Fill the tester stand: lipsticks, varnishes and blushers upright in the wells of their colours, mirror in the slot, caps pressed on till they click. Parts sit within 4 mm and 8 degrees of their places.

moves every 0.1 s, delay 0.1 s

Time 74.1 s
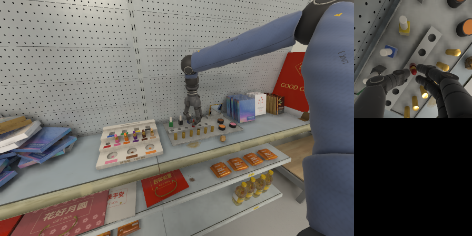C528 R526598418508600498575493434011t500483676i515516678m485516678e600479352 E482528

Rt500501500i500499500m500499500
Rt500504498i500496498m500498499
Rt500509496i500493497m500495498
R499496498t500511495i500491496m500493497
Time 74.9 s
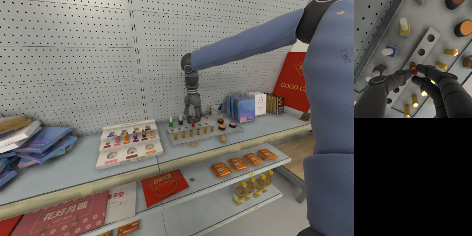C528 R525594418508600498575493434001t500487675i515516678m485507675e600477350 E482528

R499486499
R499490499
R499494499
hold
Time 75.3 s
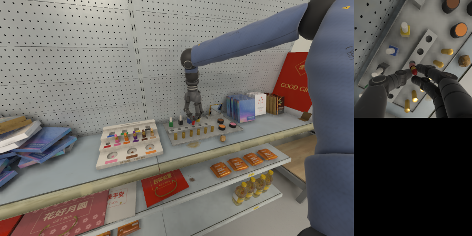C528 R525591418508600498575493434001t500487675i515516678m485507675e600476349 E482528

hold
hold
R500491499
R500483499
R499470498e496487491
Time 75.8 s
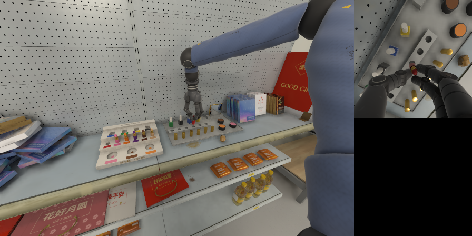C528 R526589418508600498575493434001t500487675i515516678m485507675e600475348 E482528

R499459498e493482488
R498452498e491480487
R494452497e487481488
R481457492e479481490
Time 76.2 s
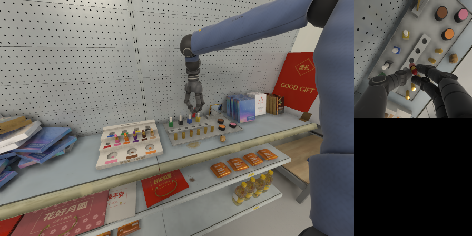C528 R525572418507600498575493434001t500488675i515516678m485507675e597466342 E482528

R468464486499500499500e470481492
R457472480e461475488
R452478478e460477490
R450484477500500499500e464487496
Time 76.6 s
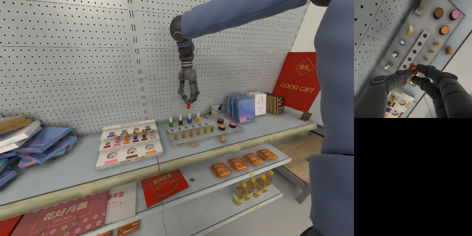C528 R511558411508600498575492434001t500488675i515516678m485507675e582456336 E482528

R450488478e467494502
R450492478e467496504
R450493477500500500500
R448496476i500488496m500499500
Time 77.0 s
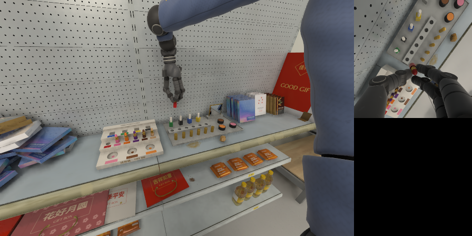C528 R490554403510600498575491434001t500488675i515516678m485507675e568453336 E482528

R448498477500500500500e461495498
R449500477499500500500e457492492
R448500476e459496495
R449502477500500500500
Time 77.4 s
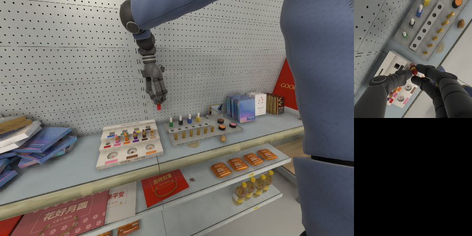C528 R468553393511599498575490434001t500487675i515516678m485506675e551449333 E482528

R450505478
R450508478500500500500
R449509477
R449511477
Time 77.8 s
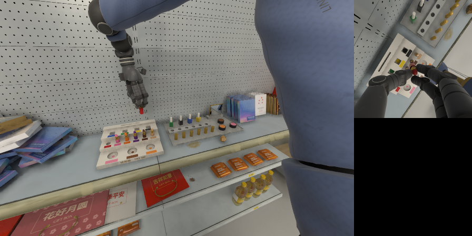C528 R447556384512599498575490434001t500487675i515516678m485506675e534452334 E482528

R451513477500500500500e460511503
R452517479i500487495e460513503
R453521479e461516505
R456526480500500500500
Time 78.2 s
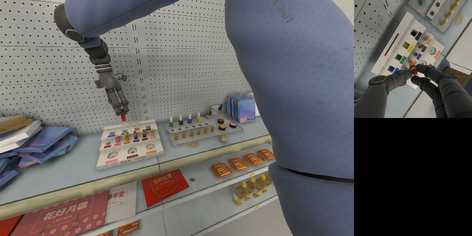C528 R426563375512599498575489434001t500487675i515516678m485506675e517457335 E482528

R461531482
R469533486
R478534489
R488530493
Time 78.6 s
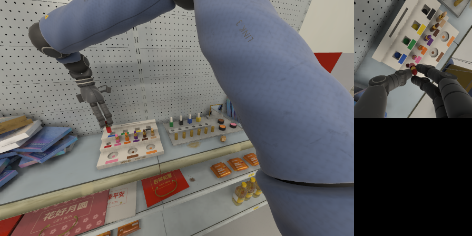C528 R411577368513599498575489434001t500487675i515516678m485506675e505465338 E482528

R494525496500500500500
R498516498
R499510498
R500503499
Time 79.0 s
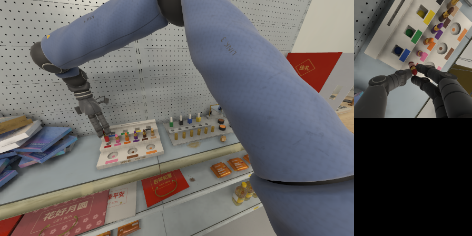C528 R409587367514599497575488435001t500487675i515516678m485506675e503470342 E482528

hold
hold
hold
hold
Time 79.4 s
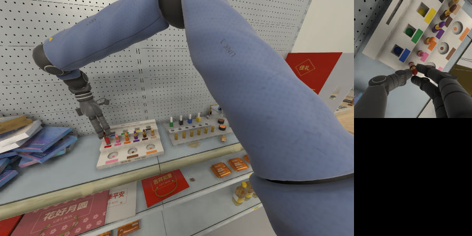C528 R409587367513599498575489435001t500487675i515516678m485506675e503470342 E482528

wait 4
R499500499
R499503499t500507498i500486495
R499504499
R500504499
R500504499
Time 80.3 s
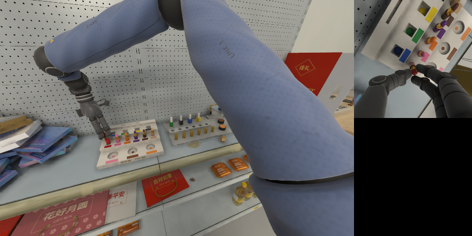C528 R409589367513599498575488435001t500487676i515515678m485506675e503471343 E482528

R500504499t500509497m500499500
R499504499
R500504499
R500499499
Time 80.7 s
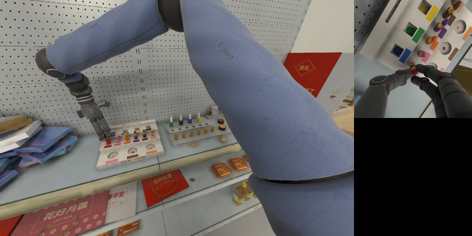C528 R409590368513599498575489435000t500487676i515515678m485505675e503472344 E482528

hold
hold
hold
hold
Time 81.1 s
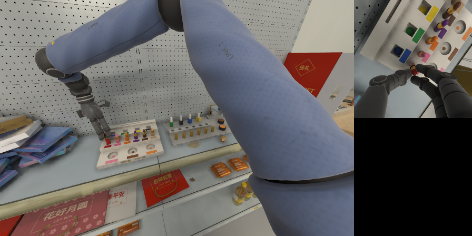C528 R409590368513599498575489435000t500487677i515515678m485505675e503472343 E482528

hold
R500498499
R500497499
R500496498
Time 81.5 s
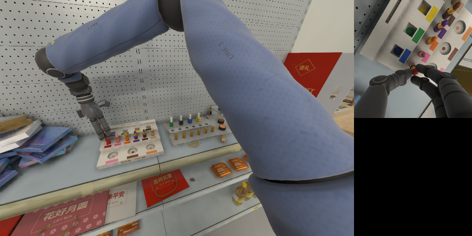C528 R409590368513599498575489435000t500487677i515515678m485505675e503472343 E482528

R499495498
hold
hold
hold
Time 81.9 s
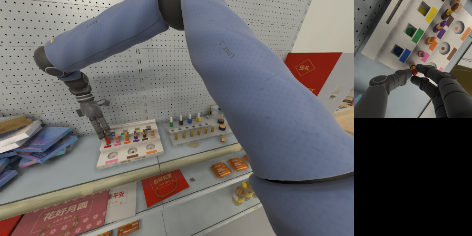C528 R409589367513599498575489435000t500487677i515515678m485505675e503471343 E482528

R500499499
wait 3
R500499498500500502500
R501499498500500505500
R501500498500500506500
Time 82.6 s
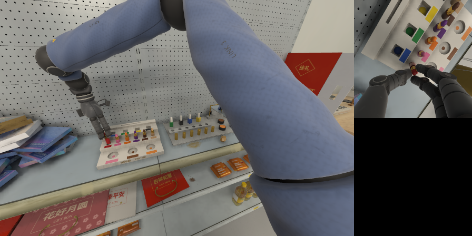C528 R409589367510599498575491435000t500487677i515515678m485505675e507471345 E482528

R500502498
R499503499
R499503499
R499503499
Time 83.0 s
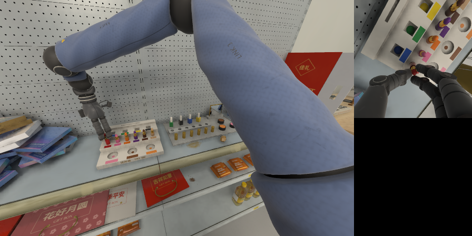C528 R409590367507600497575493435000t500487677i515515678m485505675e509473347 E482528

R500504499
R500504499
R500504498
R499503498
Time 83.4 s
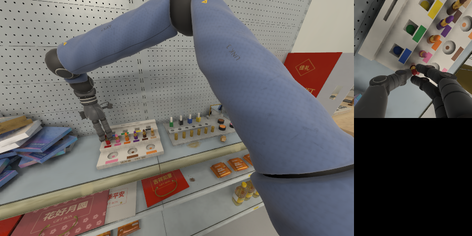C528 R409592367507600497575493435000t500487677i515515678m485505675e509474348 E482528

R499504499
hold
R500501499
hold
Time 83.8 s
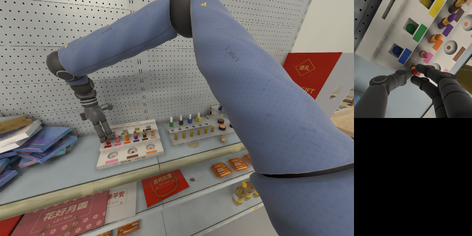C528 R409594367507600497575493435000t500487677i515515678m485505675e509475349 E482528

hold
R499499498t500507497i500489496
R499498498t500502499i500496499
R499497499t500499500i500501500m500501500
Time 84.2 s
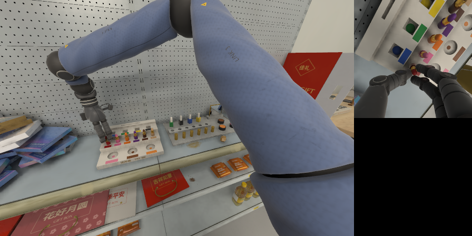C528 R409593367507600497575493435001t500487677i515515679m485505675e509475349 E482528

R499496499t500498500i500502500m500502500
R500492499t500497500i500503500m500504500
R500487498501501500500t500496499i500504499m500505500
R503483498501507500500t500488500i500511499m500516502
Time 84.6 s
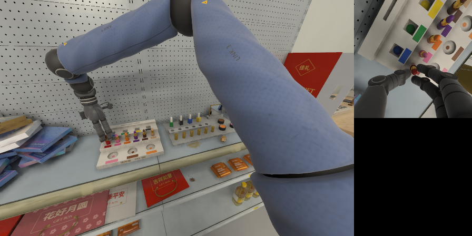C528 R409591367507600498575493434007t500483677i515518679m485508675e510473348 E482528

R508482497500513500500t500485500i500513500m500520503
R513484500500517500500i500509500m500518502
R517487504500518500500m500511501
R521489508499519499500i500501500m500505501
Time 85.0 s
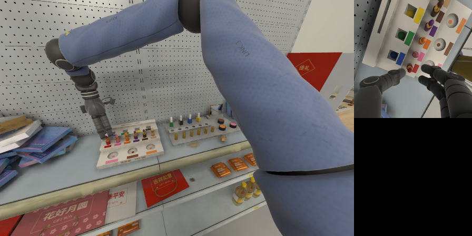C528 R414584368506600497558494419037t500469677i515529678m485527677e517472350 E482528

R523490509499519499500e521501508
R525491511500519500500e524500508
R526492512500519500500e525495503
R528493514500519500500e524492499
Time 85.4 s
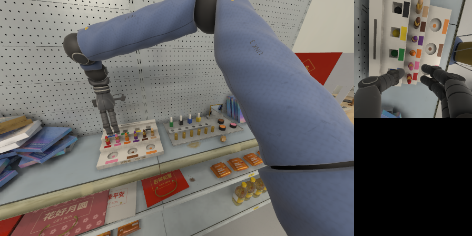C528 R425581373504600495533493406039t500469677i515530678m485530678e528471352 E482528

R528493515500519499500e525496501
R529494516500519499500e527503507
R530494518500519500500e529505509
R531495518500519500500
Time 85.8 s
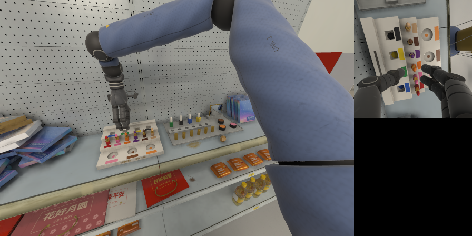C528 R437579381503600494505493400039t500469677i515530678m485530678e541470354 E482528

R531495518500519500500
R531496518500519499500e526503504
R531497519500519499500e523494496
R531497519500519499500e523496496
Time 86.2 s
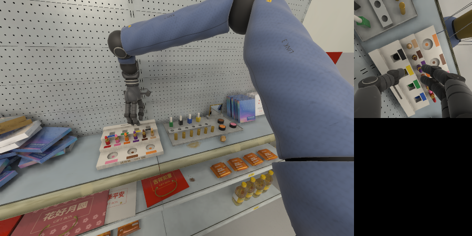C528 R451578389501600493477493403039t500469677i515530678m485530678e553470355 E482528

R532496519500519500500e526503501
R532498521500519500500
R532498521500519500500
R531498520500519499500
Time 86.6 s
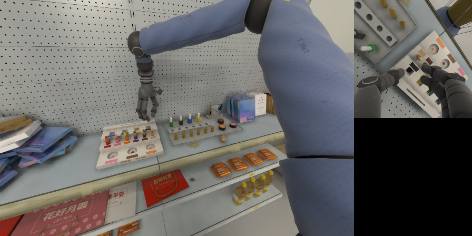C528 R465577398498600492450492413039t500469677i515530678m485530678e565472356 E482528

R531498520501519499500
R530499521501519499500e523508503
R531499521500519500500e522508502
R530500520500519500500e521509502
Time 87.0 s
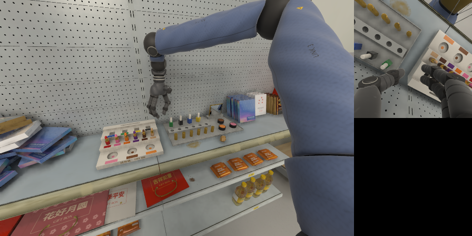C528 R478577408496600493428493431039t500469677i515530678m485530678e576475357 E482528

R530501520500519500500e520510503
R528500520500519499500e516506501
R527500520500519499500e512498496
R526501520501519499500e512499496
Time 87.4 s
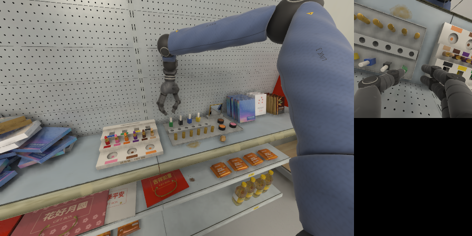C528 R490578417495600494411492454039t500469677i515530678m485530678e583477356 E482528

R524501519501519500500e514506500
R524502519500519500500
R522503518500519500500
R519504517501519500500
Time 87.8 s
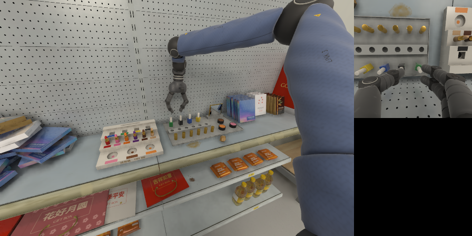C528 R501579426493600495402492481039t500469677i515530678m485530678e590480356 E482528

R515504515501518499500
R511506513500518499500
R506508511500517500500
R503508506501511500500e502508505
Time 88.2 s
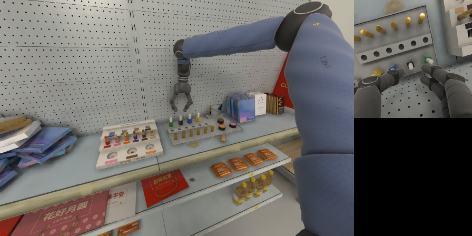C528 R506582432492600497401493507039t500469677i515530678m485530678e593485359 E482528

R500506501
R499502498
R499500498
hold
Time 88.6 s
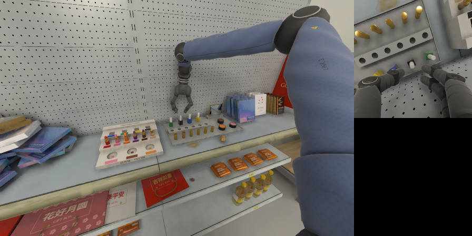C528 R506584433493600498401493510039t500469677i515530678m485530678e593485359 E482528

hold
hold
R500507499499500500500t500505500i500495500m500495500
R500515500
R500520500t500505500i500495500m500495500
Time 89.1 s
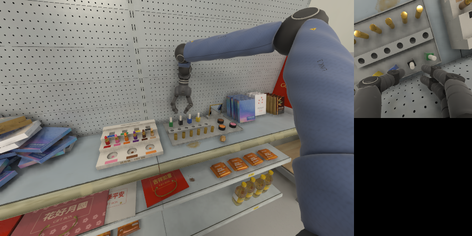C528 R506588433493600497401493510032t500472677i515527678m485526678e593487360 E482528

R500518500t500505500i500495500m500495500
R500515499t500505500i500495500m500495500
R500510498t500505500i500495500m500495500
R500506498t500505500i500495500m500495500
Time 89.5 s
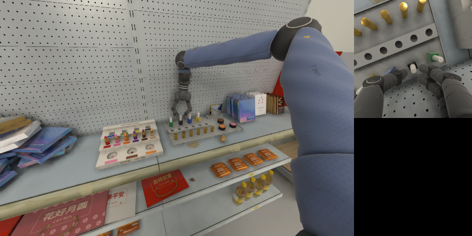C529 R506595433493600497401493510021t500477677i515521678m485521678e594491362 E482528

R499503499t500505500i500495500m500495500
R499500499t500505500i500495500m500495500
Rt500505500i500495500m500495500
Rt500501500i500499500m500499500
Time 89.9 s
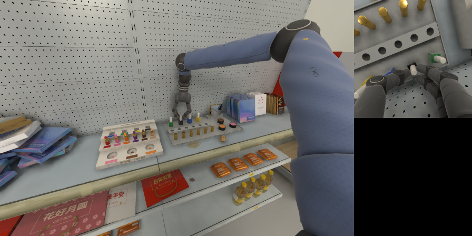C528 R507596433493600497401493510010t500483677i515516678m485516678e595492363 E482528

Rt500504499i500497499m500497499
Rt500507497i500494498m500495498
Rt500509496i500492497m500493497
R499496499e496498500
